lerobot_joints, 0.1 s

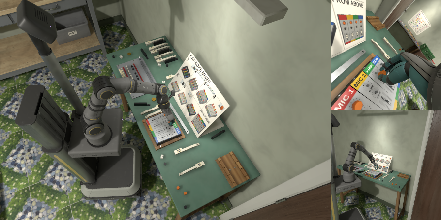R joints -24 19 -2 109 -43 60 115, 469 50 89, 1 -1 -100, 38 -93 1, 7, tips 12 28 104, 20 48 106, 5 48 105. Torso joints 502. Base. Camera 401 -559 1247, 3 51 -86, 100 -5 1
{"j1.pos": -23.9, "j2.pos": 19.2, "j3.pos": -2.1, "j4.pos": 108.5, "j5.pos": -43.4, "j6.pos": 60.4, "j7.pos": 114.8, "grip.pos": 9, "thumb_x.pos": 12.5, "thumb_y.pos": 28.2, "thumb_z.pos": 103.8, "index_x.pos": 20.0, "index_y.pos": 47.7, "index_z.pos": 105.5, "middle_x.pos": 4.7, "middle_y.pos": 48.0, "middle_z.pos": 105.4, "t1.pos": 502.3, "forward.pos": 0.0, "left.pos": 0.0, "turn_left.pos": 0.0}

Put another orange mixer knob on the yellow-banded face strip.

{"j1.pos": -26.9, "j2.pos": 21.0, "j3.pos": -0.4, "j4.pos": 107.9, "j5.pos": -42.6, "j6.pos": 62.0, "j7.pos": 118.3, "grip.pos": 0, "thumb_x.pos": 13.6, "thumb_y.pos": 39.9, "thumb_z.pos": 100.0, "index_x.pos": 19.2, "index_y.pos": 41.4, "index_z.pos": 102.6, "middle_x.pos": 4.6, "middle_y.pos": 42.1, "middle_z.pos": 102.9, "t1.pos": 502.3, "forward.pos": 0.1, "left.pos": -0.2, "turn_left.pos": 0.0}
